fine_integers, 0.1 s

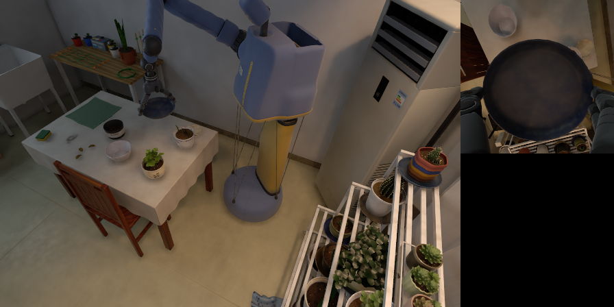R 685 -22 1216, 1 0 -100, -94 -35 -1, 152, tips 0 -106 168, 15 103 170, -15 105 169. Base. Camera 738 1299 2140, -25 -65 -72, -94 35 2
68506,-2225,121610,-25748,17849,-79,15230,0,-10618,16761,1517,10331,16987,-1517,10498,16908,0,0,0

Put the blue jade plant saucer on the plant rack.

68464,-2242,121653,-25748,17849,-76,15230,0,-9178,17460,1517,9517,17390,-1517,9202,17509,61,4,61
